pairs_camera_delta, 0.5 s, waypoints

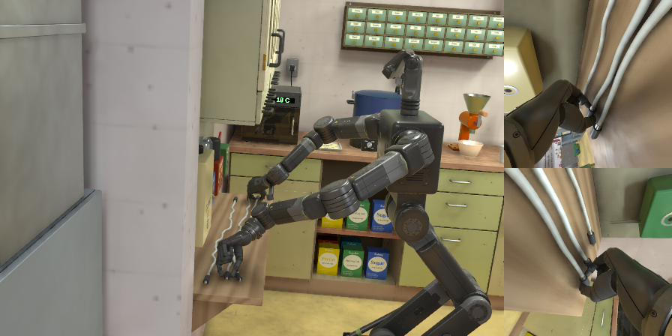R 24 133 2563, 10 55 83, -98 -11 19, 9, tips 15 30 125, 16 62 125, 7 45 62, -11 43 56, -22 42 51. L -76 328 1797, -7 88 -47, 100 7 -1, 8, tips 14 -32 125, 15 -64 125, 7 -45 62, -10 -43 56, -22 -42 51. Base. Camera 794, 6 -97 -25

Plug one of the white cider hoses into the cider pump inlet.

R: position x=-7 y=-27 z=-14 rotation rx=+0.5 ry=-1.4 rz=-0.7 grip=+7 thumb thumb_x=+0 thumb_y=-5 thumb_z=-1 index index_x=-1 index_y=+6 index_z=+0 middle middle_x=+0 middle_y=-2 middle_z=+7 ring ring_x=+0 ring_y=-3 ring_z=+10 little little_x=+1 little_y=-3 little_z=+5 | L: position x=+11 y=-29 z=-3 rotation rx=+0.0 ry=-1.0 rz=-0.2 grip=+8 thumb thumb_x=+1 thumb_y=+7 thumb_z=+0 index index_x=+0 index_y=-4 index_z=+0 middle middle_x=+0 middle_y=+2 middle_z=+10 ring ring_x=+0 ring_y=+2 ring_z=+5 little little_x=+1 little_y=+3 little_z=+7 | base forward=+0 left=+0 turn_left=+0.0
